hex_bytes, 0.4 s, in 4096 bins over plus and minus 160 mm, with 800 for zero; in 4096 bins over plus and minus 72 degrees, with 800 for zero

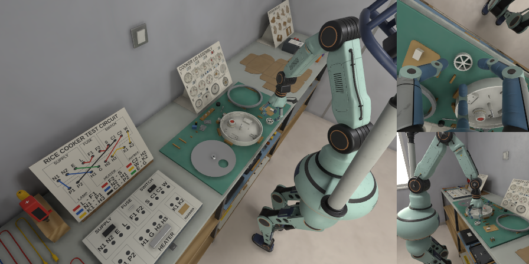R 460 895 958, 0 100 0, -61 0 -79, 58, tips 0 -37 146, 32 19 147, -32 19 147. Base. Camera 967, 3 74 67, 100 -4 0

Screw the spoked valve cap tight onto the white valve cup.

80380384880080080096F800800800800800800800800800800800800
